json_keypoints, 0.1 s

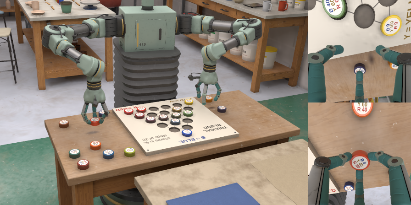R 513 -353 74, 1 0 -100, -57 -82 0, 40, tips 0 -27 146, 25 14 146, -24 14 146. L 400 213 74, 0 0 -100, -90 -43 0, 78, tips 0 47 147, 41 -23 146, -41 -24 147. Base. Camera 2012 -537 853, -87 26 -42, 27 96 4
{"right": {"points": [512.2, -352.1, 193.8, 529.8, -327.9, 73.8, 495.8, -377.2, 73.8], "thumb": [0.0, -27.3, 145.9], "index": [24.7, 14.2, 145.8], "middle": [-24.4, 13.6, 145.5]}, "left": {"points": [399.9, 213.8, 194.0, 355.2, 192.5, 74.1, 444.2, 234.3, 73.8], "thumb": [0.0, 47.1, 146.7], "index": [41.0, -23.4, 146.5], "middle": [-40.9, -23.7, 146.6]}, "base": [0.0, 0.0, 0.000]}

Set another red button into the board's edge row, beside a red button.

{"right": {"points": [473.7, -279.7, 196.4, 480.4, -258.0, 76.5, 466.5, -300.7, 76.4], "thumb": [0.0, -14.7, 141.5], "index": [6.6, 3.7, 138.0], "middle": [-6.2, 4.3, 137.9]}, "left": {"points": [403.6, 263.8, 187.8, 361.1, 238.0, 68.0, 445.4, 288.9, 67.7], "thumb": [0.0, 47.3, 146.7], "index": [40.6, -22.9, 146.6], "middle": [-40.7, -23.6, 146.7]}}
